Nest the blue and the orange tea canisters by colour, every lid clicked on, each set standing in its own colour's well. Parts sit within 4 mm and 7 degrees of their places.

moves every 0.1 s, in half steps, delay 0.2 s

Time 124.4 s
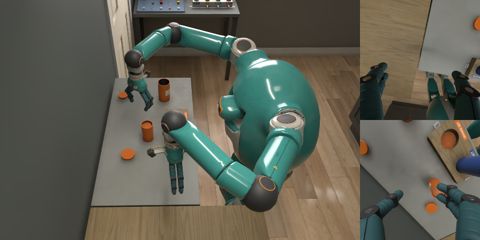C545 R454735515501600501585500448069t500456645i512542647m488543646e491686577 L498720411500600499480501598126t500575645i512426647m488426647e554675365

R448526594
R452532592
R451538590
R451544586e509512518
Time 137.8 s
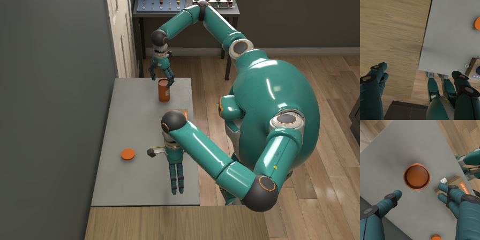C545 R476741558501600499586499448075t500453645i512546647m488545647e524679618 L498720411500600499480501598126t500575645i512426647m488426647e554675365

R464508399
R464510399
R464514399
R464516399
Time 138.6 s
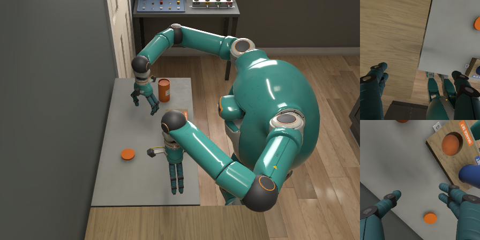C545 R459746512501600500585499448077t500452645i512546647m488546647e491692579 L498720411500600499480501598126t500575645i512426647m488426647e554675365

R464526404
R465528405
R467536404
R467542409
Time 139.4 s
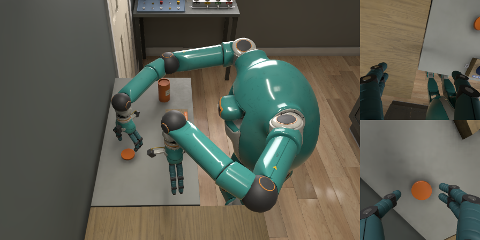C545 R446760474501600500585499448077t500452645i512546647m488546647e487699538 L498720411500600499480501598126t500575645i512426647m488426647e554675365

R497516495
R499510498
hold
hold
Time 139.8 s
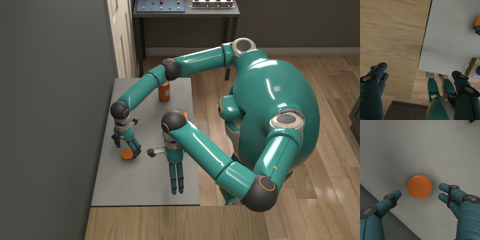C545 R445765471500600500585500448077t500452645i512546647m488546647e489702531 L498720411500600499480501598126t500575645i512426647m488426647e554675365

hold
R499514503t500505500i500496500m500496500
R501530502i500495500m500495500
R503530501t500505500
R500520500t500505500i500495500m500495500
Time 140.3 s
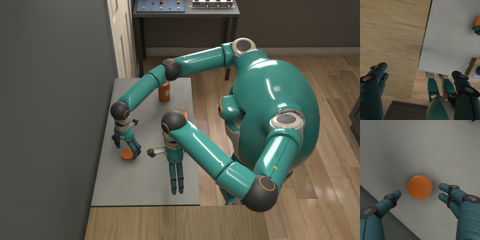C545 R444767471500600500585500448076t500453645i512546647m488546647e489703531 L498720411500600499480501598126t500575645i512426647m488426647e554675365

R500510500t500505500i500495500m500495500
Rt500505500i500495500m500495500
Rt500505500i500495500m500495500
Rt500505500i500495500m500495500
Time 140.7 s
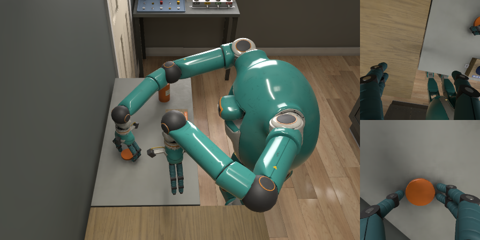C545 R445772471500600500585500448063t500459645i512540647m488540647e490706530 L498720411500600499480501598126t500575645i512426647m488426647e554675365

Rt500505500i500495500m500495500
Rt500499500i500499500m500495500
Rt500513497i500490498m500490498
Rt500527492i500480495m500480495
R501498502t500539485i500472492m500473492
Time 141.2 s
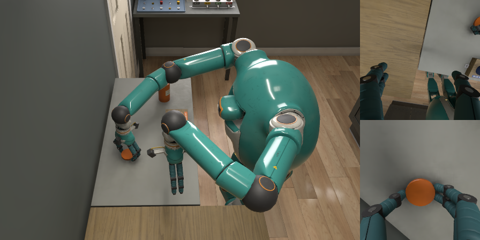C545 R445772471500600500585500448055t500463646i512536647m488535647e490706531 L498720411500600499480501598126t500575645i512426647m488426647e554675365

R503486510t500537486m500473492
R508472523t500537486i500470492m500471492e489480538
R516460546
R524456566
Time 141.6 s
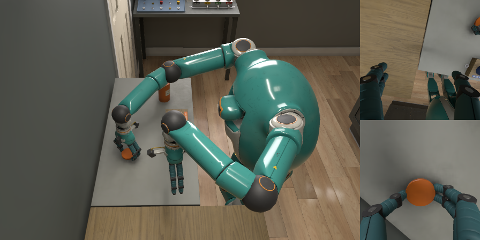C545 R445770472500600500585500448051t500466645i512534646m488534646e489706532 L498720411500600499480501598126t500575645i512426647m488426647e554675365

R529456584
R532456589
R533460591
R534462593
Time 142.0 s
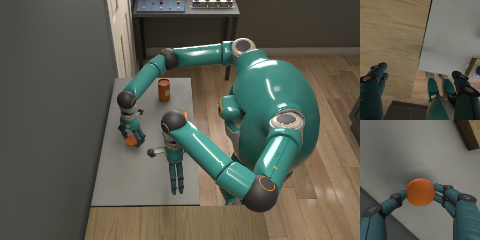C545 R450761486499600500585500448050t500466645i512534646m488534646e486700551 L498720411500600500480500598126t500575645i512426647m488426647e554675365

R533462596e521472598
R532464594e527470592
R534466593e534472588
R535466595
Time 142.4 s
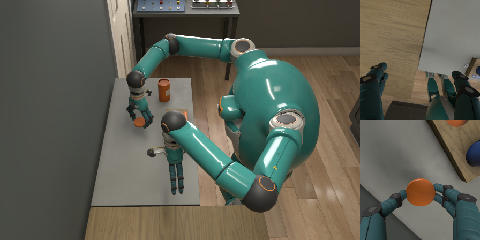C545 R457752506499600499585500448050t500466645i512534646m488534646e489696574 L498720411500600500480500598126t500575645i512426647m488426647e554675365

R534468597
R534470597
R533472596
R533474596
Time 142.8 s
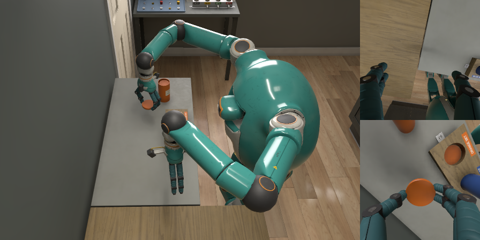C545 R464745527499600500585500448050t500466645i512534646m488534646e499690594 L498720411500600500480500598126t500575645i512426647m488426647e554675365

R535478595
R535480595
R530488586
R524496571
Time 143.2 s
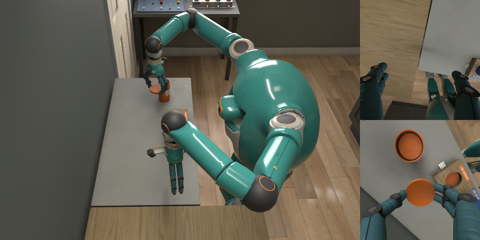C545 R472739548499600500585500448050t500466645i512534646m488534646e513684611 L498720411500600500480500598126t500575645i512426647m488426647e554675365

R518504550
R512508530
R505510513
R500508504
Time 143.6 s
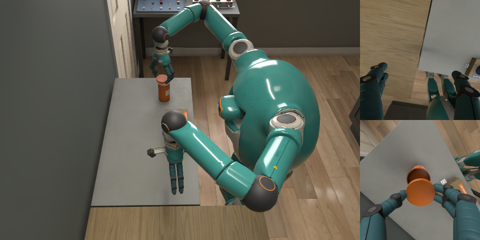C545 R477738564500600500585500448050t500466645i512534646m488534646e527678620 L498720411500600500480500598126t500575645i512426647m488426647e554675365

hold
R500502500
hold
hold
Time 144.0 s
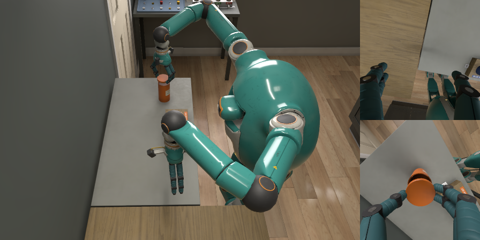C545 R478740566500600500586500448050t500466645i512534646m488534646e529678620 L498720411500600499480501598126t500575645i512426647m488426647e554675365

hold
R500506504
R503514510
R505516509
R503516505
R501516502
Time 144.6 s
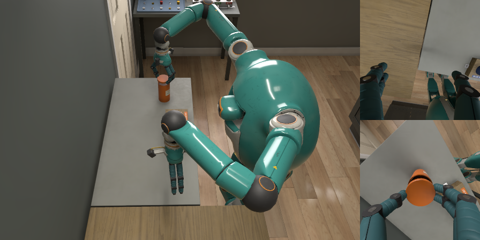C545 R478741567500600500586500448050t500466645i512534646m488534646e530678621 L498720411500600499480501598126t500575645i512426647m488426647e554675365

R500514500
R500514500
R500514500
R500518500
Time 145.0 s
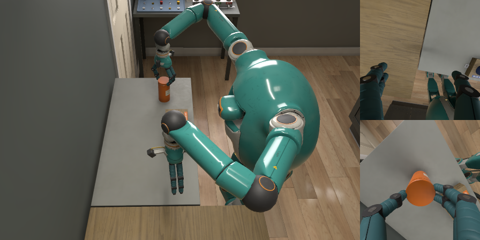C545 R479745567500600500586500448050t500466645i512534646m488534646e530678621 L498720411500600499480501598126t500575645i512426647m488426647e554675365

R500524500
hold
hold
R500506500t500534488i500473493m500473493
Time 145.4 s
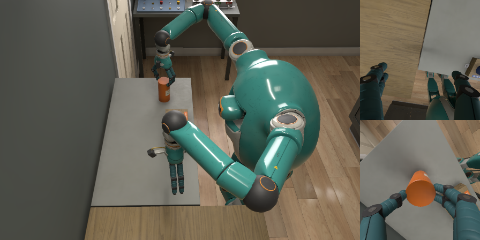C545 R478746567499600500585501448050t500466644i512534646m488533646e530679621 L499720411500600500480500598126t500575645i512426647m488426647e554675365

R503490496t500528492i500477495m500478495
R507472480t500525493i500480496m500481496
R513454461t500522494i500482496m500483496
R522450440t500520496i500484497m500484497e472492481
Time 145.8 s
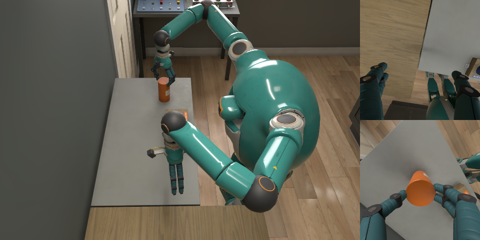C545 R479745567500600500586500448051t500466645i512534647m488534646e529679621 L498720411500600499480501598126t500575645i512426647m488426647e554676365

R529452423t500519496i500485497m500485497e458496473
R532458415t500518496i500486497m500486497e447504465
R532466412t500518496m500487497e442506459
R534478411t500517497i500487498e437506450
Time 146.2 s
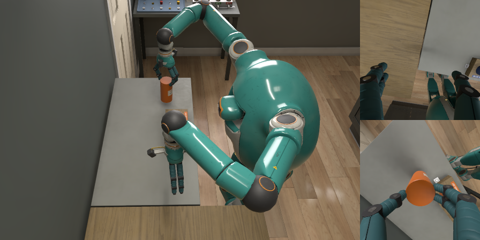C545 R483735555500600500586500448052t500465645i512535647m488534647e524678618 L498720411500600499480501598126t500575645i512426647m488426647e554676365

R536484410m500488498e436506444
R531496422500500500500e443508444
R525508437e454512452
R514514458e471510468
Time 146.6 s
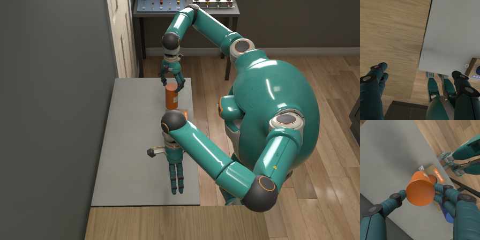C545 R492730533500600500586500448052t500465646i512535647m488534647e507680604 L498720411500600499480501598126t500575645i512426647m488426647e554675365

R508516477t500516496i500487498
R504514491
R501510497
hold
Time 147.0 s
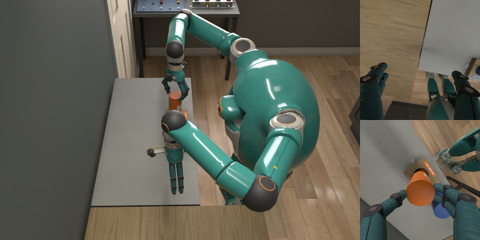C545 R495732525500600500585500448052t500465646i512535647m488534647e503681599 L498720411500600499480501598126t500575645i512426647m488426647e554675365

hold
hold
R505506504
R506512508499500498500
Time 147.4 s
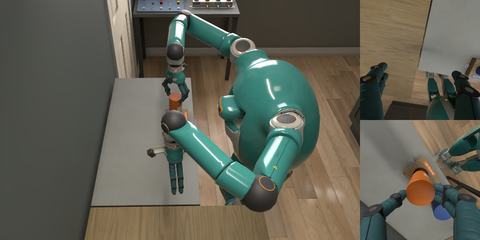C545 R495734525500600500585500448052t500465646i512535647m488534647e503682599 L498720411500600499480501598126t500575645i512426647m488426647e554675365

R504514507
R503512505
R501512502
R501514502
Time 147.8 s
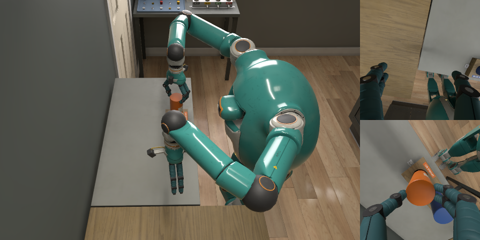C545 R496736526501600500585499448052t500465646i512535647m488534647e504683600 L498720411500600499480501598126t500575645i512426647m488426647e554675365

R503516501
R504516503
R501514502
R500510500
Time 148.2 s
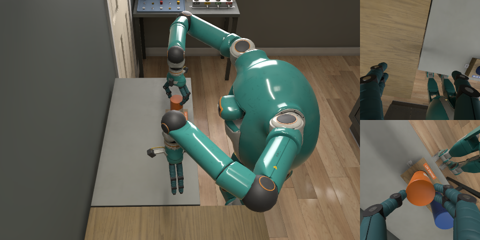C545 R496739527501600500585499448052t500465646i512535647m488534647e504684601 L498720411500600499480501598126t500575645i512426647m488426647e554675365

R500506500
R500502500
R500500500
hold
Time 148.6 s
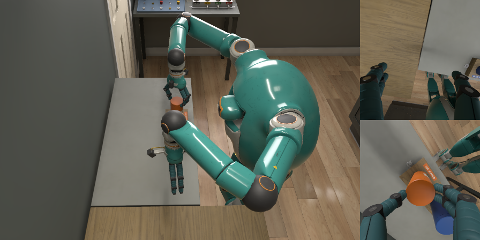C545 R496742527501600500585499448052t500465645i512535647m488534647e504686601 L498720411500600499480501598126t500575645i512426647m488426647e554675365

hold
R500502500t500508498i500494499m500494499
Rt500500501i500499500m500499500
Rt500499500i500502500m500502500
Rt500497500i500503500m500503500
Rt500497500i500504500m500504500
Rt500492500i500507500m500508500
Ri500505500m500506500
Rt500495500
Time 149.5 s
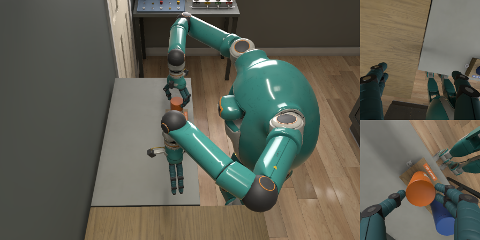C545 R496742527501600500585499448059t500462646i512539647m488538647e504686601 L498720411500600499480501598126t500575645i512426647m488426647e554675365

hold
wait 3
R500484500t500492500i500509500m500509500
R500466500t500485500i500515500m500515500
R500450500
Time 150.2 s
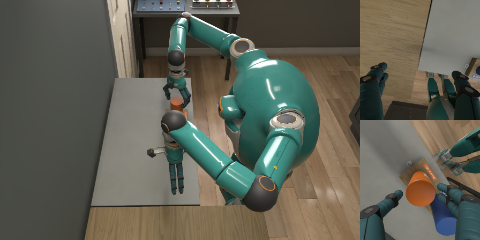C545 R496742527501600500585499448070t500456646i512543647m488543647e504686601 L498720411500600499480501598126t500575645i512426647m488426647e554675365

R500440500
R512432501
R526434502
R539448502
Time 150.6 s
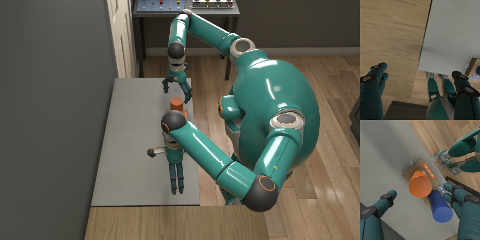C545 R496730527500600499585499448098t500442646i512557647m488557647e505679601 L498720411500600499480501598126t500575645i512426647m488426647e554675365

R545464503
R538480502
R525490500e505484502
R512496501
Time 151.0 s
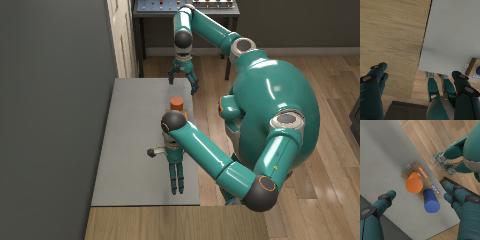C545 R505720527500600500586500448099t500441646i512557647m488557647e506674601 L498720411500600499480501598126t500575645i512426647m488426647e554675365

hold
hold
hold
hold
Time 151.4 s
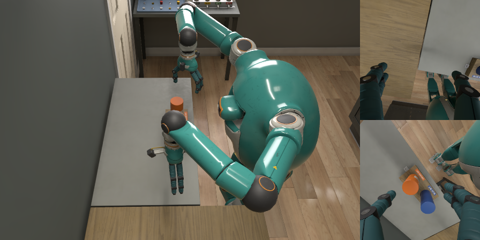C545 R507719527501600500586499448099t500441646i512557647m488557647e507673601 L498720411500600499480501598126t500575645i512426647m488426647e554675365

hold
hold
hold
hold
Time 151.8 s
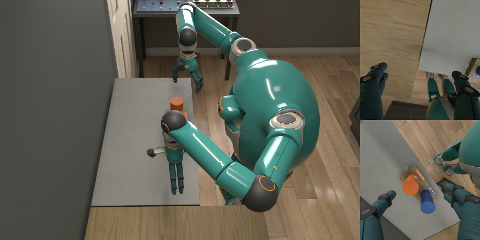C545 R507719527501600500586499448099t500441646i512557647m488557647e507673601 L498720411500600499480501598126t500575645i512426647m488426647e554675365

hold
hold
hold
hold
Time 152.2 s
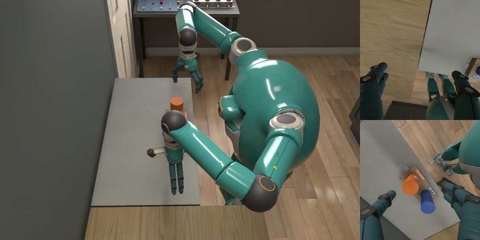C545 R507719527501600500586499448099t500441646i512557647m488557647e507673601 L498720411500600499480501598126t500575645i512426647m488426647e554675365

done
